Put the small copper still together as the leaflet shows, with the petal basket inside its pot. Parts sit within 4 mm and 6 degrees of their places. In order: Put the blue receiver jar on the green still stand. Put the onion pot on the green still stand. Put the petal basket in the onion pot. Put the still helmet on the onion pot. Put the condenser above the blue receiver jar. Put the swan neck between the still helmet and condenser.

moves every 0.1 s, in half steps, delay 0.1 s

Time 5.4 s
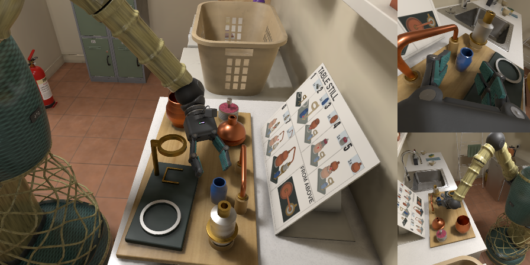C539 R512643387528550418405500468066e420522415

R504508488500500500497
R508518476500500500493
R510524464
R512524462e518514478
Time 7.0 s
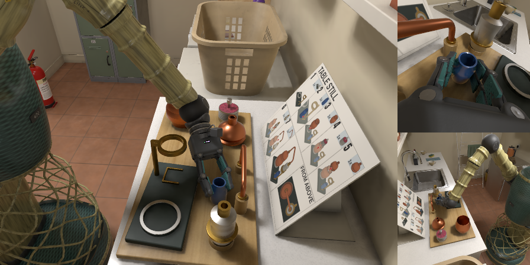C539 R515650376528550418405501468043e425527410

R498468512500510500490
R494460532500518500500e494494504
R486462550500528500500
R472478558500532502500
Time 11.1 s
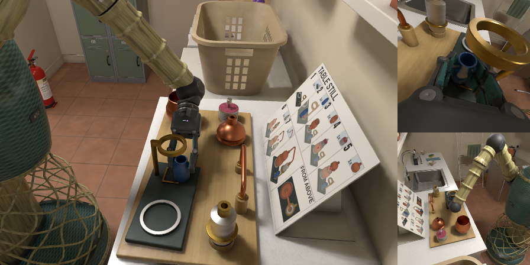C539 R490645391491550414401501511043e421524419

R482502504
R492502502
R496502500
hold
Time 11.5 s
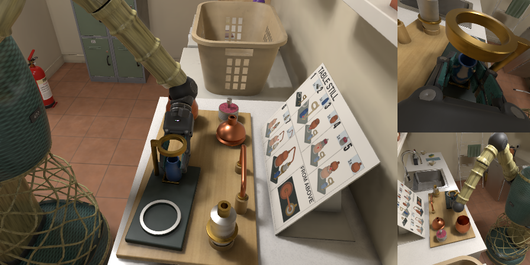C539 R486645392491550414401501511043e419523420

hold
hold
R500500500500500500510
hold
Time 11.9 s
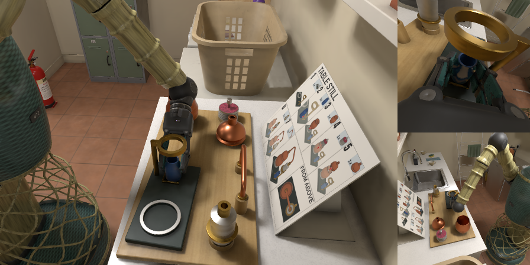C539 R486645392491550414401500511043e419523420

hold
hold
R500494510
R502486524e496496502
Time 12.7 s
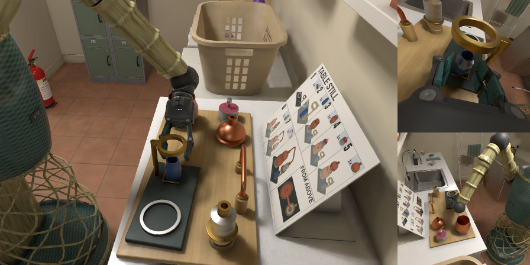C539 R487641399491552415401500511053e417521421

R518446552534498496528e470462438
R518448556538498496500e474466432
R514456564540498498528e478474436
R510462572540498498500e484482440
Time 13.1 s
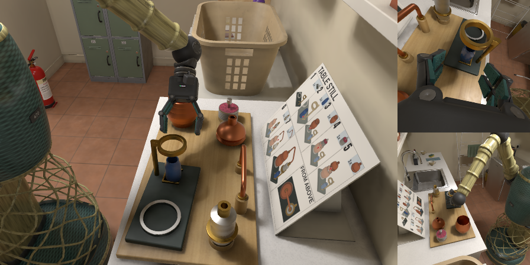C539 R490630411494570429400501509083e411514410

R506472578538498496519e490488444
R504480580538498496500e496494448
R500488582540498498500e502498450
R496498584540498498500e506504452
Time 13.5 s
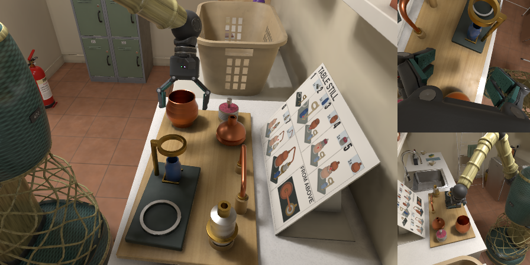C539 R492623430497589454400500507112e408511399

R492504584540496498500e510508452
R490510584540496498500e512512452
R488516582540496498500e518516454
R488522578538496500500e522520456
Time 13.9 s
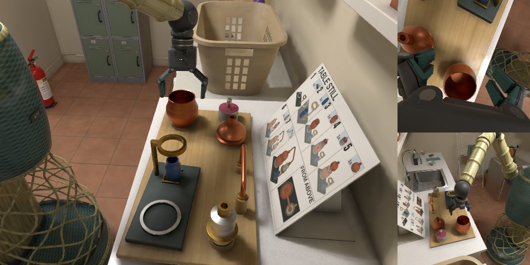C539 R490623448499598480400500505112e410512390

R492524564532496500500e524522464
R496522548522498500500e522520476
R498516530514500500500
R498508512
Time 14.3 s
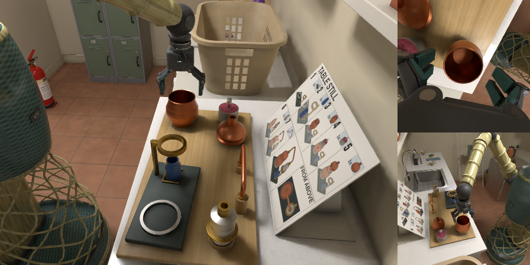C539 R489628460500600499400500502112e414516383

hold
hold
hold
R500516500
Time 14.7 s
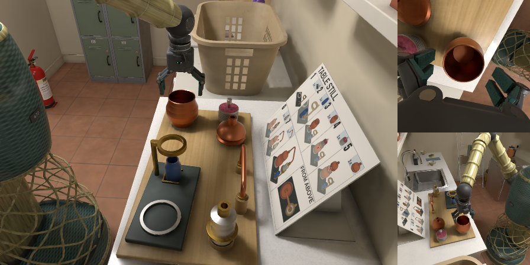C539 R489628460500600501400500503112e415516382

R500530500500498500496
R498532500
R500522500
R500510500
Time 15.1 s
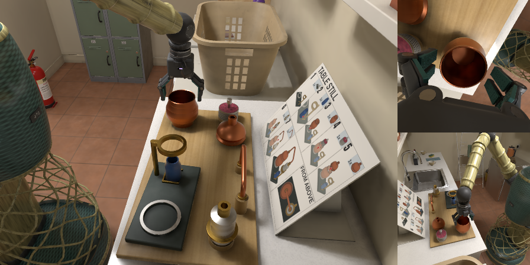C539 R489634460500600501400500502108e417518383

hold
hold
R500498500500500498460
R500498500500500498460
R498500500500500500460
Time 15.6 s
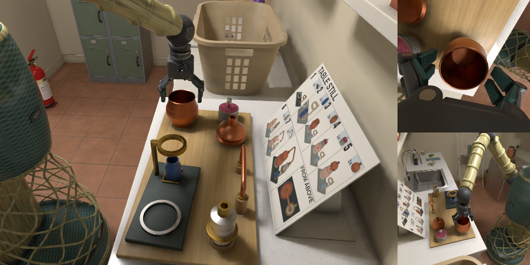C539 R489635460500600501400500502108e417518384

R500500500500500500460
R500500500500500500490
R500500500500500500490
R498488498500500500490e498500492
R496466494e488492484
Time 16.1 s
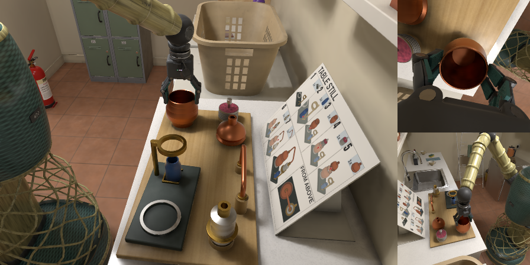C539 R489634460501600501400501502090e416518384

R490440476e470480470
R478422452e454470450
R466422432e442468432
R462428420e436470424
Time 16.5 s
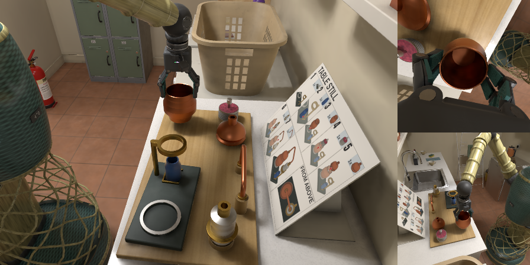C539 R486624455501600501400501502090e410514377

R460436414e434474422
R458438412500502502500e432478422
R458442410e430484422
R460444408e430490422
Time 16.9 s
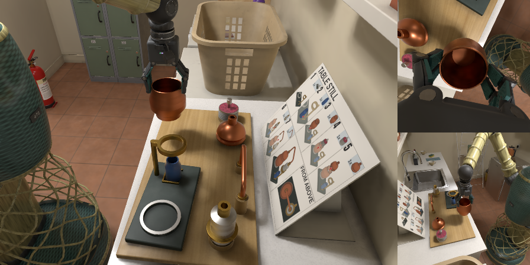C539 R479612440501600501400501502090e396508360

R462446406e430494422
R462450404e430500422
R466454400e432506424
R470460398e434512426
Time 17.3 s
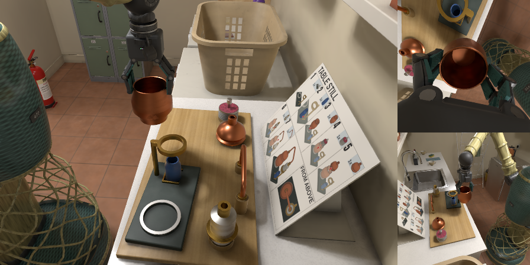C539 R470599417500600501400500503090e381507343

R476466394e438518426
R482478390e446524428
R492494390e466544414
R504514392e486564406
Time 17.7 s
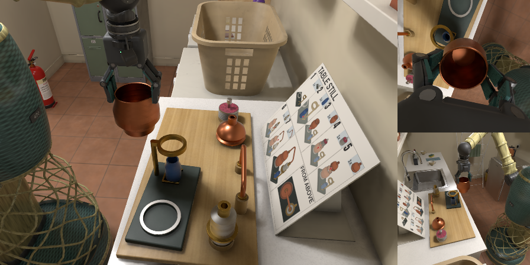C539 R464592394500600501400500502090e367511327

R516536396e496562422
R528552406e504548446
R534564420e516540462
R540576434e526538472
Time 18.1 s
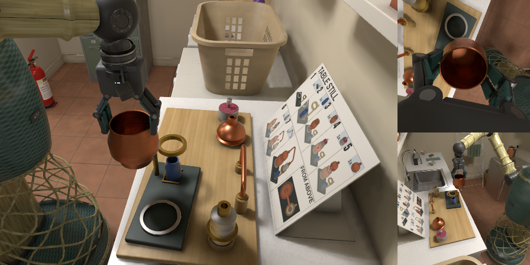C539 R466597375500600502400500503090e365523310

R544584442e534536478
R544586450e540536484
R538576462498498500500e536530488
R526556478
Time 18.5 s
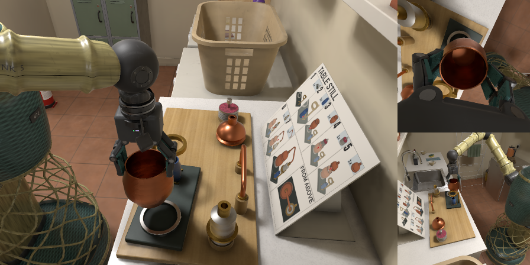C539 R475614360500600501400500503090e372531305

R516534490
R506514498
hold
hold
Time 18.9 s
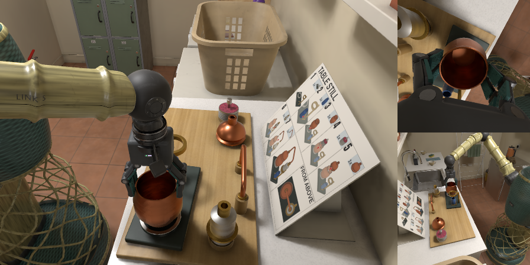C539 R480625356500600501400500502090e376534304

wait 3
R500496502
hold
hold
R500504502500500498500
R498510500500502498500
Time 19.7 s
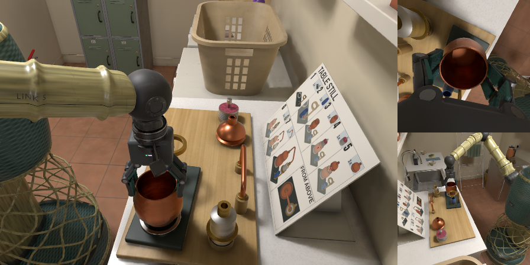C539 R480625356500600501400500502090e376534304

R498514500
R500516502
R500514502
R500510502
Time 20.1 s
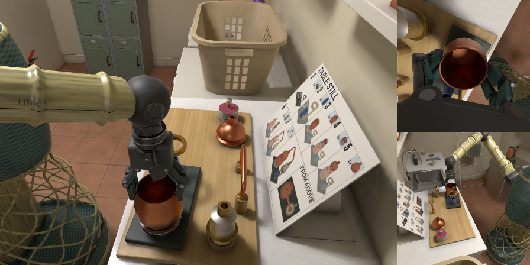C539 R480629356501600501400501503090e377534304

hold
hold
hold
R498500500500500500517
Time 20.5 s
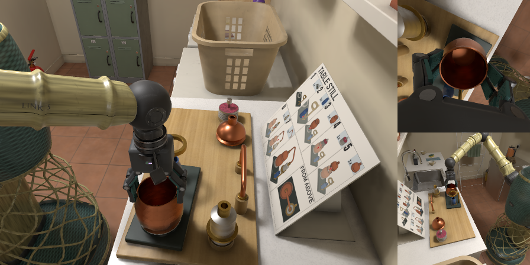C539 R480630356501600501400501503090e378535304

hold
hold
hold
R500488502e498502496
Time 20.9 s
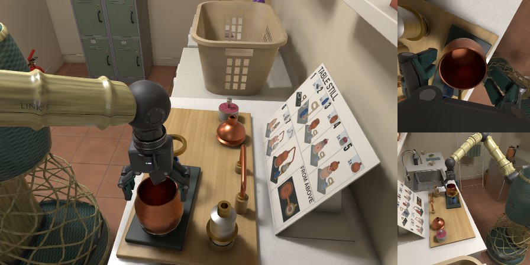C539 R480630356501600501400501503107e377535304

R500466502e492498498
R508448516e498486512
R522436542e516472534
R538442570e538466554
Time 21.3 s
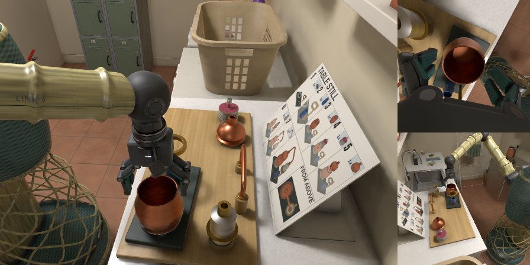C539 R480624357501600501400501503107e377534305

R546460590e554468566
R550478598500500500496e564474570
R550486600e566480572
R548496602500500500485e566486574
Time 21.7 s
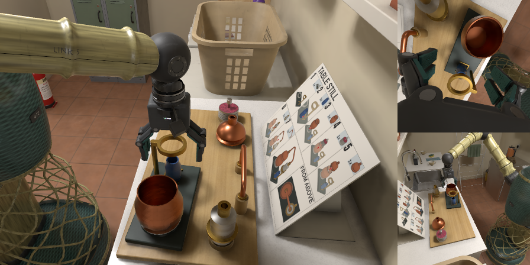C539 R489615374500600500400500503107e387527318

R548502602e566492574
R548506602500500498487e564496574
R546508602e562500576
R544512602502500500487e562504576
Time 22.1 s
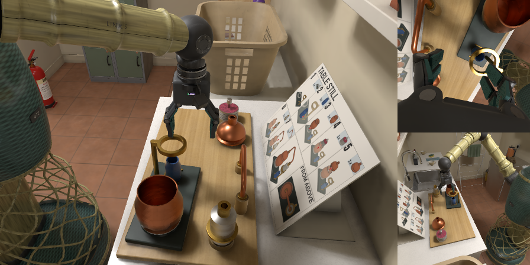C539 R499615393500600500400500503089e402524334

R546514602e560508578
R546518602500498498488e558512578
R544520602e556516580
R542520602e556518582
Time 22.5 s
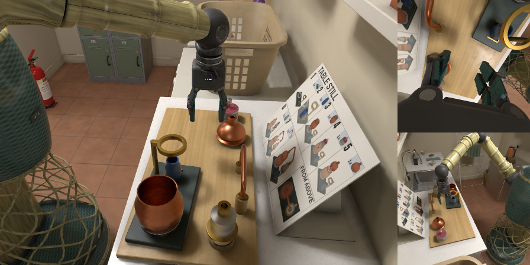C539 R510618417500600500400500502058e415526352

R542520602e552522582
R542522600e552528582
R542524602e550532584
R542524600e546534584
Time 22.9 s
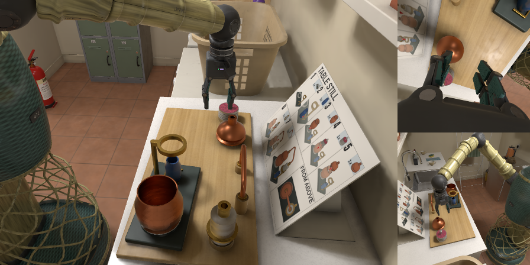C539 R519622439500600500400500502058e427531370

R540526596e542538584
R534524582e534536572
R524518562e524528554
R514510538
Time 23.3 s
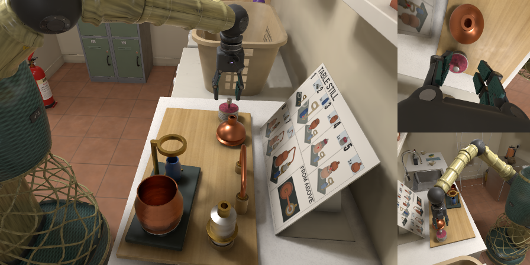C539 R527628460500600500400500502058e436539387

R506504516
hold
hold
hold
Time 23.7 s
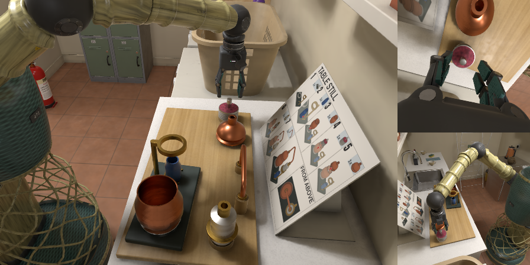C539 R529629465500600500400500502058e438541392

hold
hold
R500500498
hold
hold
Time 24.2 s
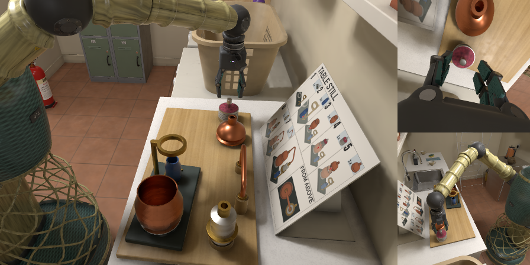C539 R529629464501600500400501502058e438541392

hold
R502514498500500502490
R504530498500502502481
R502538498
R500534500500500500492
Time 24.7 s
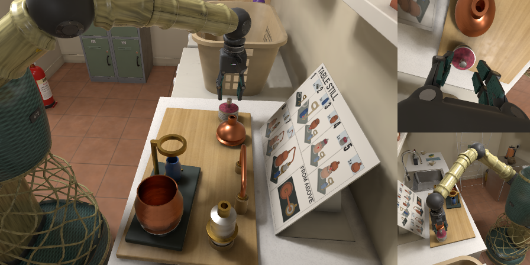C539 R530632464500600500400500503044e439543392

R498524502
R500514502
R500506500
Re504504494
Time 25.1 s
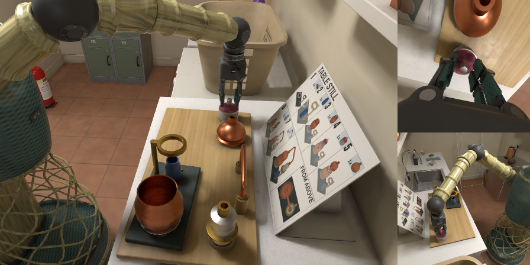C539 R530638464500600500400499503036e440544392

R498500500500500500464
R500500500
hold
hold
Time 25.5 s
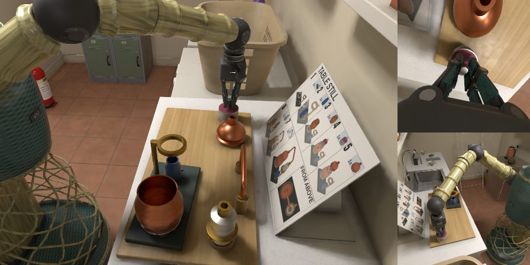C539 R530638464499600500400499503014e441545392

R498494500
R496476498
R492452494
R480430480e474462476
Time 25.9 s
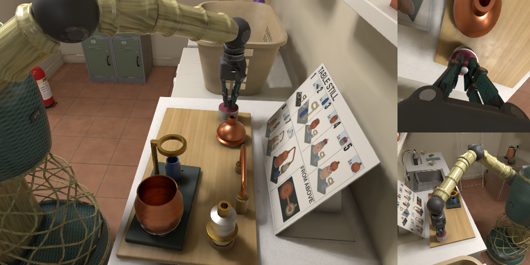C539 R530637464499600500400499503013e440544392

R466420462e462452456
R456424444e454446442
R452432432e450448434
R450440424e446452428
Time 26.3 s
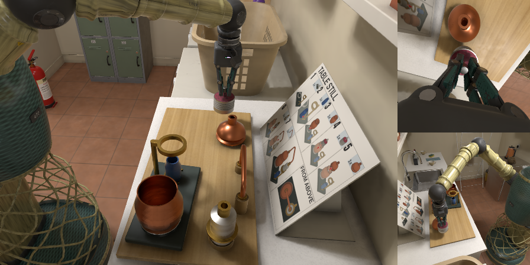C539 R523621456500600500400500503013e432534383

R452446418e446460426
R454452414e446466424
R456454412e446470424
R456460408e446474424
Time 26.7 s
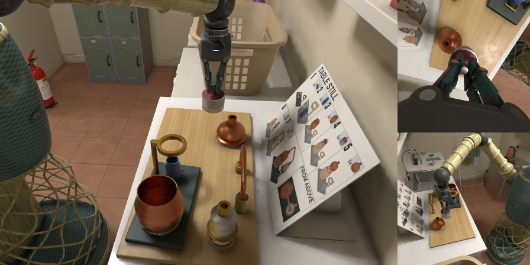C539 R513609439500600501400500503013e420525367

R458462406e444480424
R460468404e444486424
R462472402e444490424
R464476400e446494426
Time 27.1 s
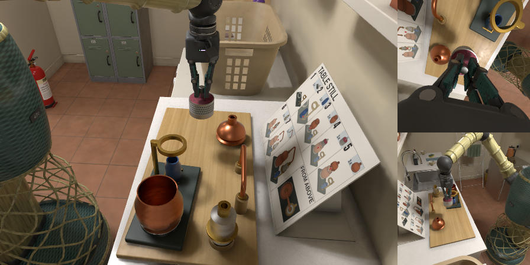C539 R504601420500600501400500503013e408520351

R464478398e444500426
R464484398e444506428
R464490398e444508428
R466496398e446512430
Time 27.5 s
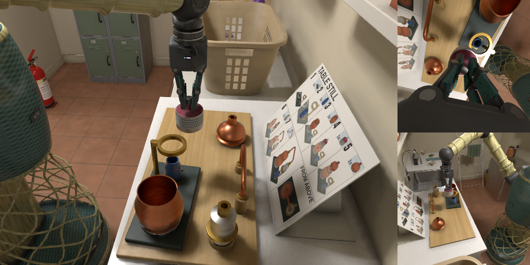C539 R496597398500600501400500502013e395520335

R466502396e446516430
R464510396e446522430
R464514400e448526432
R466524404e450530436
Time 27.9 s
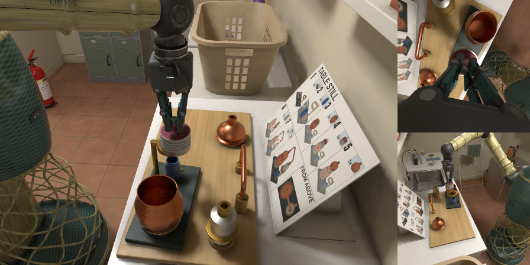C539 R488597376500600501400500502013e383523319

R468530414e456530444
R474530434e466526456
R484524456
R492512480
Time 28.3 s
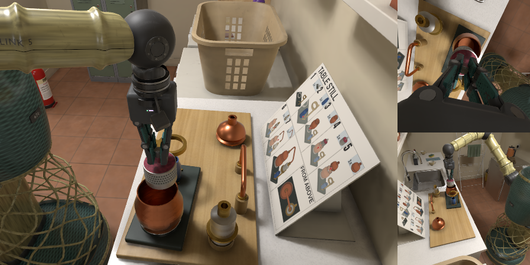C539 R481603358500600501400500503013e374530307

hold
R500498502
hold
R500500502
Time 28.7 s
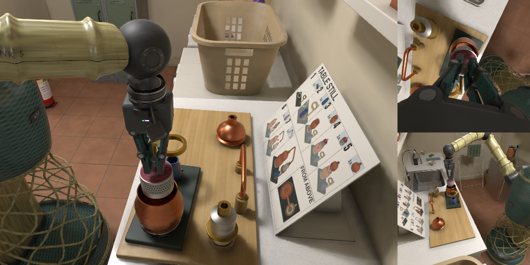C539 R480605355500600500400500502013e373531305

R498504504
R496508508
R496512506
R498520502
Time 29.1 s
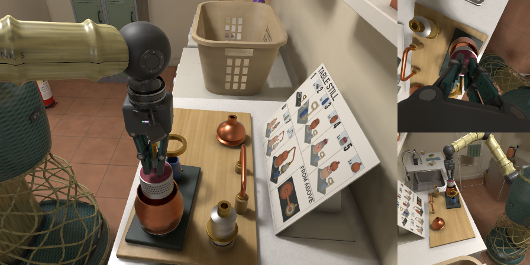C539 R480606356500600500400500503013e373531305

R498536502
R498554502e512516490
R500566502e516522488
R500572500e518522490
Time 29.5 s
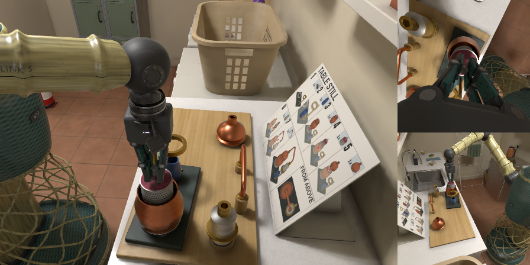C539 R480614356500600500400500503013e374532304

R500568500e516518492
R500558500500500498500e514516494
R498542502e510512496
R498528502e508508496
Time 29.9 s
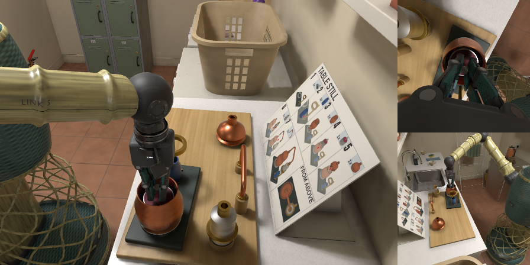C539 R480628356500600500400500503013e378537303

R500516502e506504498
R500510502e504504500
R498506502
hold
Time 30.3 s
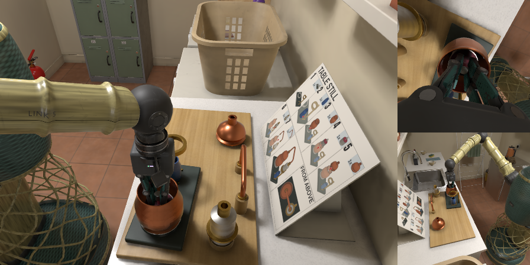C539 R480633356500600500400500503013e379538302

hold
R500498500
R500500500500500500515
hold
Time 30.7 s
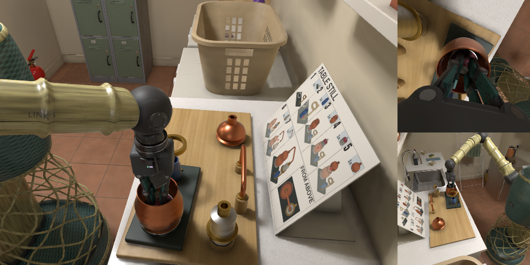C539 R480633356500600500400500502013e379538302

R500498502
hold
R500496502
R500482500
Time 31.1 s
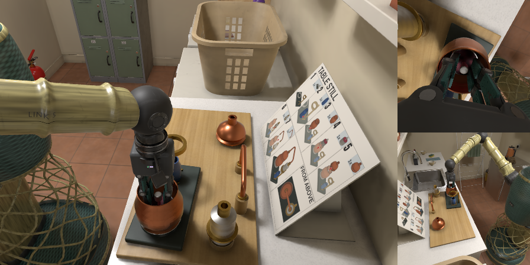C539 R480633356500600500400500503028e379538302

R500460502
R500432506e486482506
R506414514498500500505e488478512
R518420538
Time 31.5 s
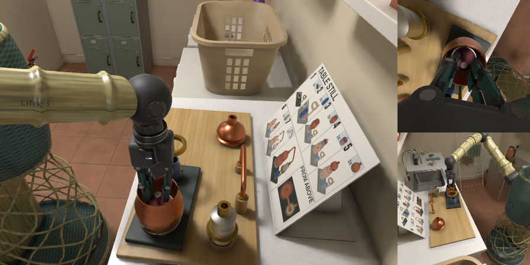C539 R480625356500600500400500503028e377535303

R532440568500500502509
R546464590e556468564
R552484596500500500508e568478568
R554500594e570484570
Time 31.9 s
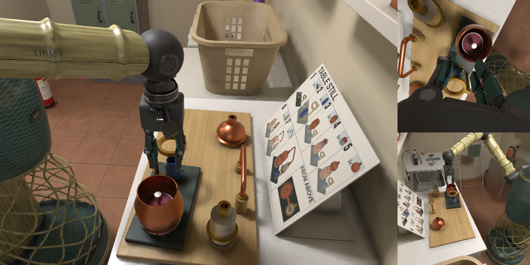C539 R486612369500600500400500502043e383528313

R556506594500498500508e572490572
R558512596e574496572
R558514596e570502572
R558518592e568506572
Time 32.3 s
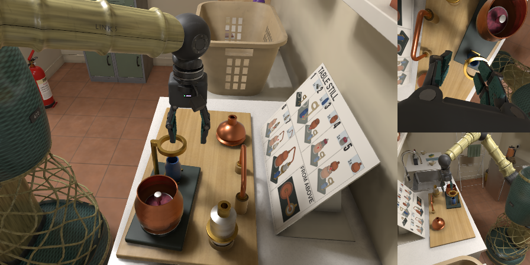C539 R498612389499600499400499502060e399526329

R558520590e566510574
R558522590e566514574
R558526592e564520574
R558530590502502498500e562524576
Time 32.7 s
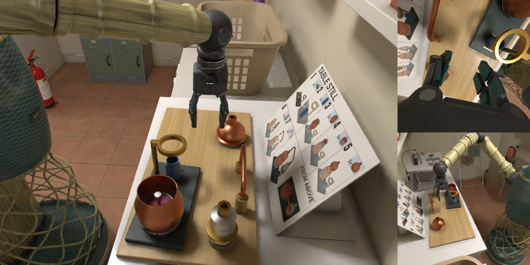C539 R511616409499600499400499502060e414528345

R558532588e560530576
R556534584e558534574
R550536580e552534570
R540534564e540530556
